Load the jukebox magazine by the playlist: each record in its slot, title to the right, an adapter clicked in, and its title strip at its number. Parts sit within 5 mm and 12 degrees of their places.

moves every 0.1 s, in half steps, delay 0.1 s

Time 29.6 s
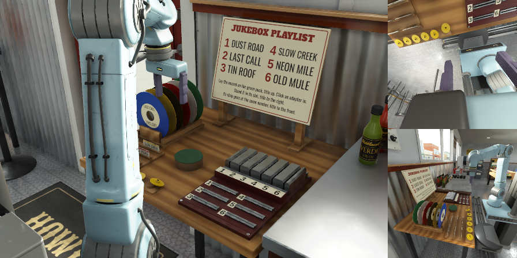C526 R474587478499600500576501435072e466523398

hold
B500505500
B500518500
B500533500
B500543500
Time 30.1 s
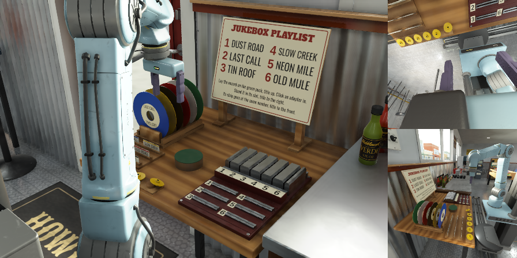C526 R471587481499600501576501435072e463523400

B500546500
B499541501
B499527501
B501511500
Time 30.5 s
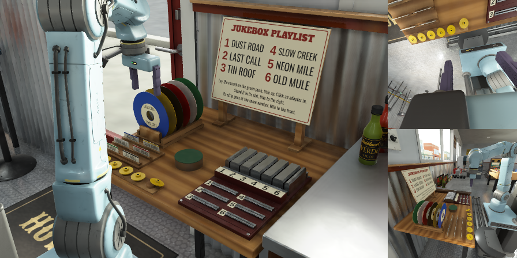C526 R456587493499600500576501435072e449523413

hold
hold
hold
hold
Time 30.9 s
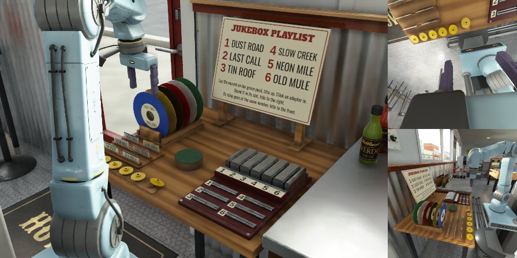C526 R455587494499600500576501435072e447523414

hold
hold
hold
R500496500
R500482500e500482500
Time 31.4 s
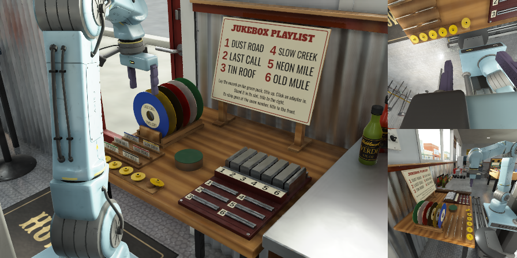C526 R456587494499600500576501435072e447523414

R500464500e500464500
R500456500e500456500
R500458500e500458500
R500468500e500464500
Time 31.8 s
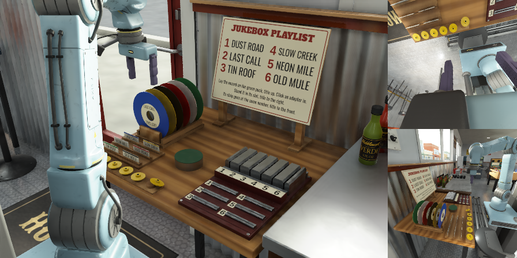C526 R455579494499600500576501435072e447517414

R500484500e500480500
hold
hold
R500500500
hold
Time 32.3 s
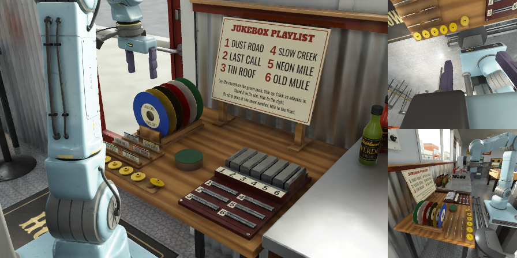C526 R456576494499600500576501435072e447512414

R500502500500502500460
R499512507499512507460
R500524518498524514460
R501538529498538523460
R499546534498548528469
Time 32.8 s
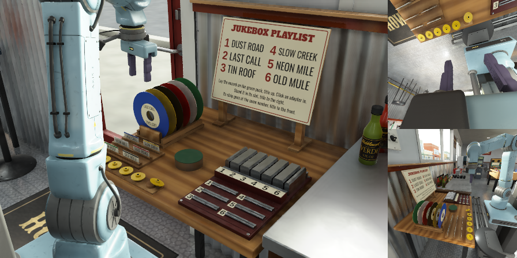C526 R455580497492600500567505426046e448512417

R499552538497554530500
R500554540498556532500
R500552540498556532500
R500550540498556532500
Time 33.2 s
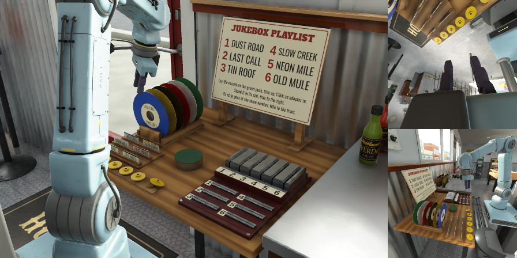C526 R455593506467594507523516404022e453516429

R500552540498556532500
R500552540498556532500
R501550542500554531500
R501550542500554531500
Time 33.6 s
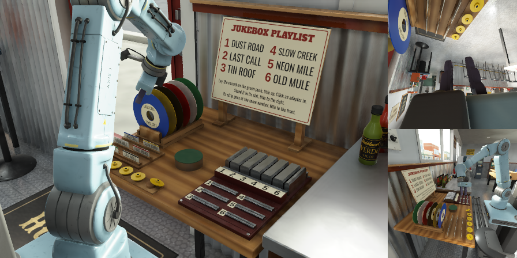C526 R455603515453586521483514402022e456519436

R503550543498554532500
R504548540499554530500
R503540534499546525500
R501528524500532518500
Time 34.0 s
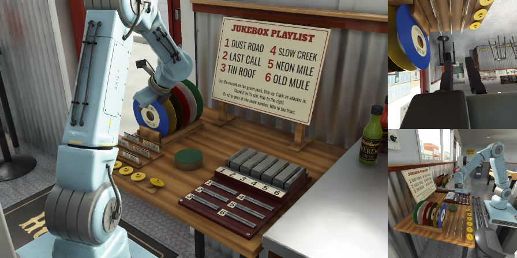C526 R456613524447574540444504417022e460524444

R502516513501518511500
R500506504
hold
hold
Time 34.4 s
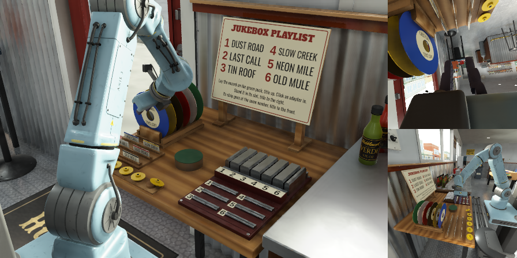C526 R456616526447571546435500424022e462526447

R521500523
R542498548
R556500564
R556498564
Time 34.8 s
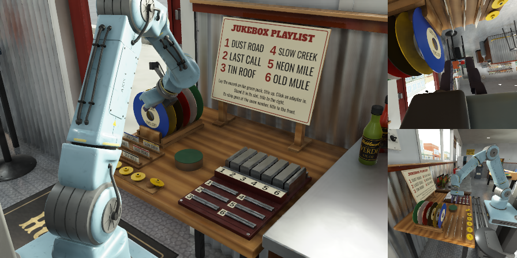C526 R462616533446571546435500424022e464528450

R546498553
R533502539
R509512527
R487522520
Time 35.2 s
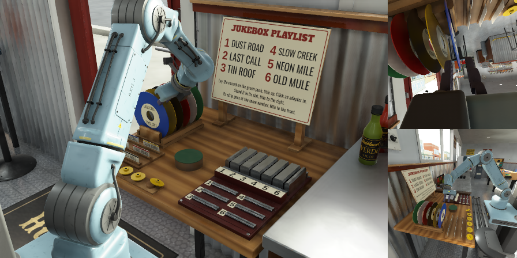C526 R471617545446571546435500424022e469537459

R477522512
R477518503
R487510500
R494504501
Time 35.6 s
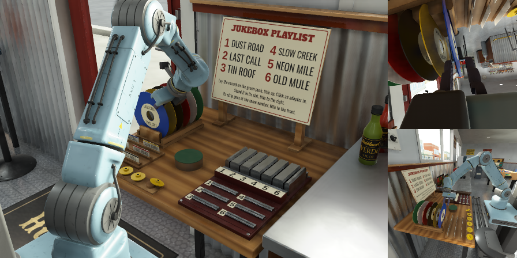C526 R467620546446571546435500424022e468538461

hold
R499500498500500500478
hold
hold
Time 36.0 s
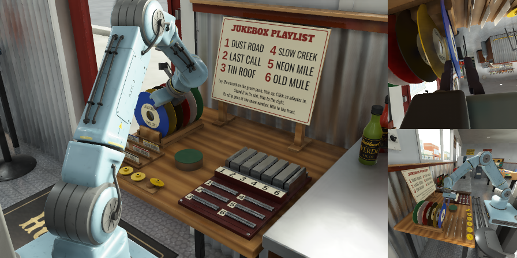C526 R466621546446571546435500424010e468538461

hold
hold
hold
R500478500
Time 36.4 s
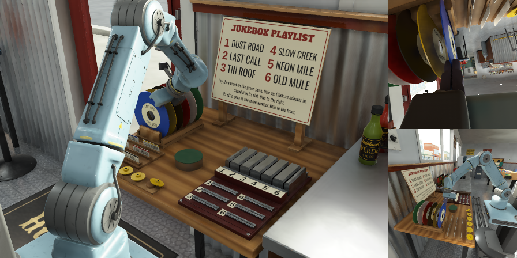C526 R466621546446571546435500424001e468538461

R500452500
R500436500
R503436496499498498500
R513454469499486494500
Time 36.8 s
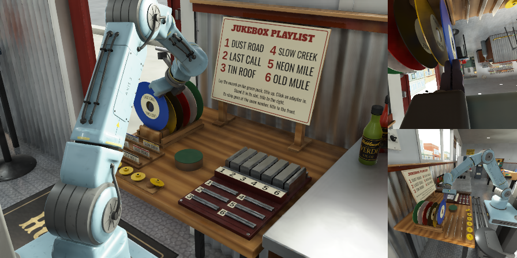C526 R466610546447571546435500424001e466535458

R524480441498472487500
R532492435496456479500
R531492440495444471500
R527490460495438467500
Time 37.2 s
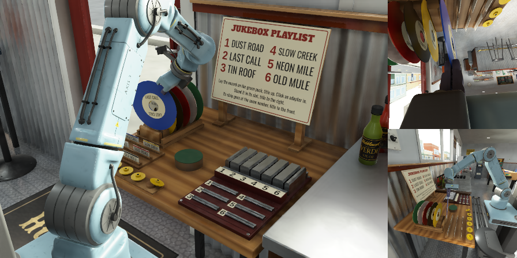C526 R472605534446578531457506410001e467531452

R522492482495438467500
R516494496493438468500
R509494500493438468500
R504496500495436467500
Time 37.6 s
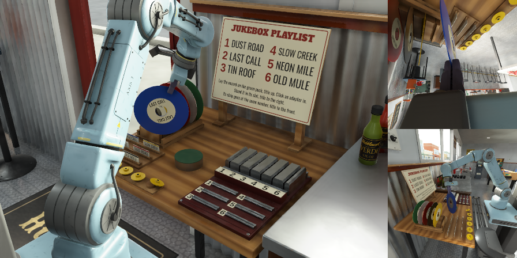C526 R476603530459591505504507400001e468533455

R501498497495436467500
R500498496495436467500
R500500491495436467500
R499502489495436467500
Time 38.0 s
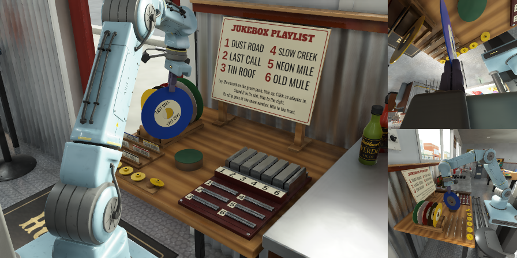C526 R477602529485598488550497414001e463535459

R497502486495436467500
R497504481495438467500
R498506479495438467500
R498512474494436465500
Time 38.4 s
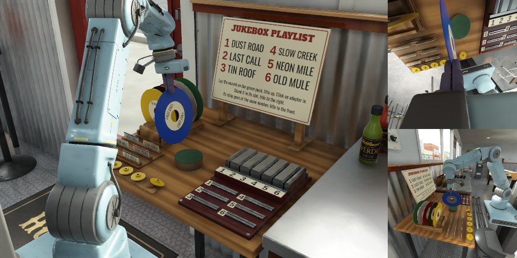C526 R477603525517597485581478446001e456532457

R499516471496438464500
R497520468497442462500
R497526466497444459500
R497536466498446456500
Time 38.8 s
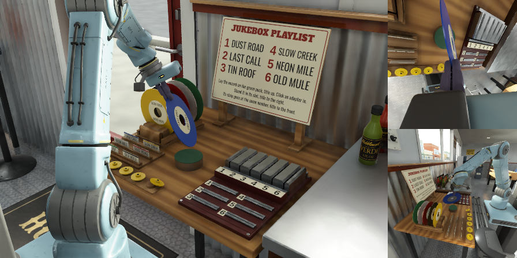C526 R477607519549587498587452487001e448526449

R494544465501450453500
R488552468504460453500
R487556473507468456500e433518522
R489562474509472455500e410536540
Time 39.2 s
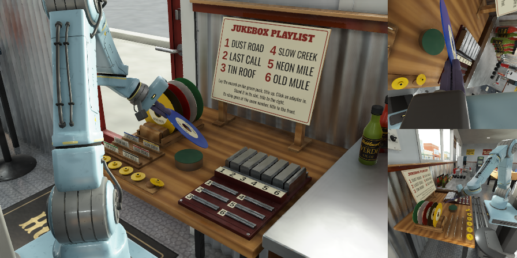C526 R475618511573565520564424512001e439524446

R489564474512478456500e404558559
R492572475514480455500e411580578
R495568480513482458500e428592580
R496562482513484462500
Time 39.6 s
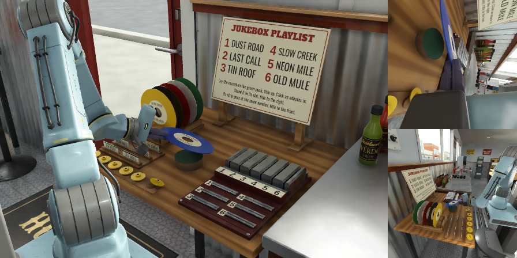C526 R474632506585536538534407513001e420535458

R498540487510490475500
R499518494
hold
R500500500500500500500
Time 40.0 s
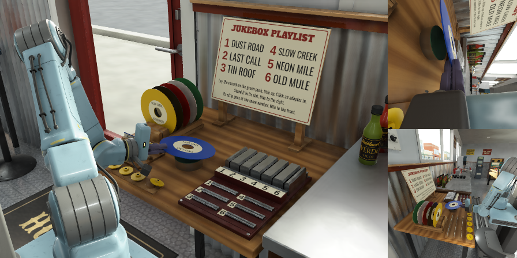C526 R473639504587521545518402510001e410551469

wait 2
R500506500
R500518500
R500524500
R499524498
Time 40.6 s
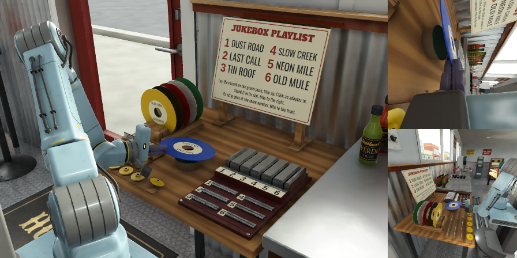C526 R473641504587521545518402510001e409553470

R499516498
R500508500500500500518
hold
hold
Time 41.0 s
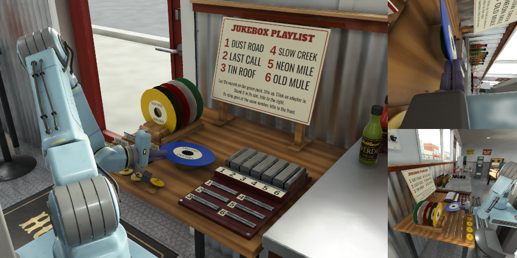C526 R473645504587521545518402510002e409556473

hold
hold
R500506500496500506500
R497514499489500519500
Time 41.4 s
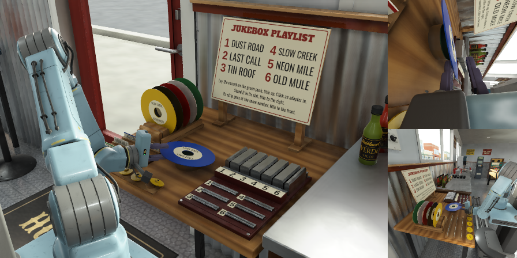C526 R473645504587521545518402510024e409556473

R496522497486500529500
R496526497483500533500
R496528497485500532500
R495528498486500529500
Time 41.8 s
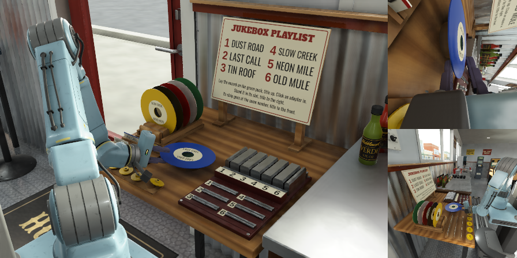C526 R473649504581541542536409519024e418549471

R496520497488500521500
hold
hold
hold
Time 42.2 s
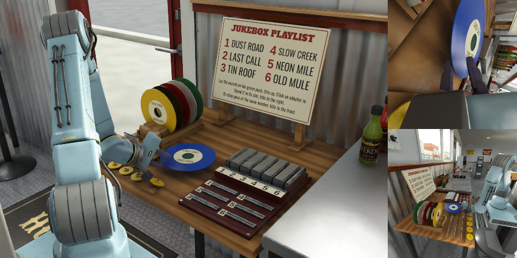C526 R472653503574556538550417526024e425545470

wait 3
R502502499
hold
hold
R497496499
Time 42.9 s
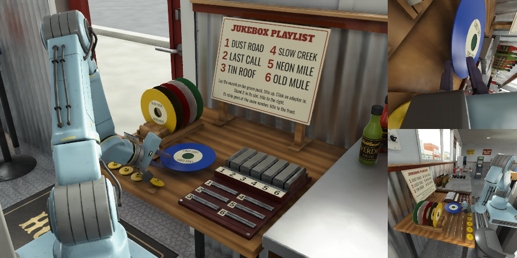C526 R472654503574556538550417526024e425546470

R483486488500504504500
R471474477499508512500
R478470469498520528500
R490476467496534542500
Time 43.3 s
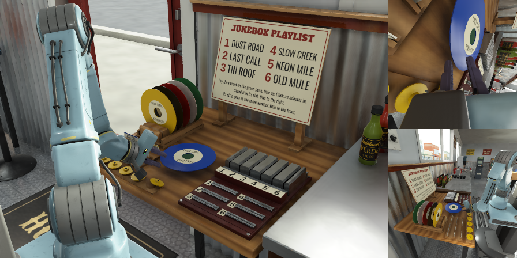C526 R467649499570564532560423522024e427538463

R497482468497540548500
R496486469496538551497
R496492469496538551500
R495498471498538550500
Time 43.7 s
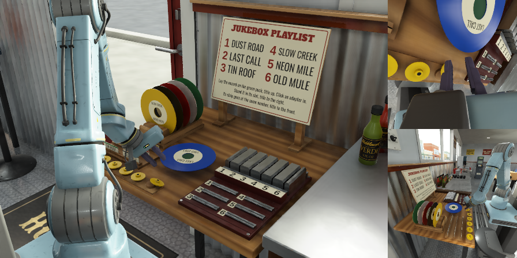C526 R467646492552584515585447505021e438529454

R493502472497536548500
R496504473496534547500
R495504476497534544500e575494476
R496502478498530541500e569498477
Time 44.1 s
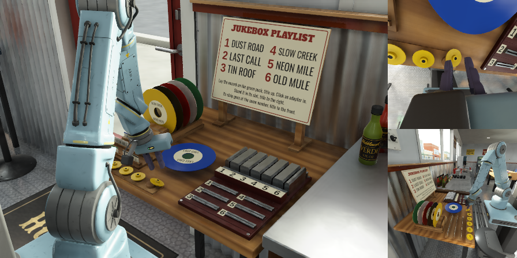C526 R465646486518598502596483477021e458525446

R495502480499526534500e569502477
R498502487499518525500e555504484
R500502496499508512500
hold
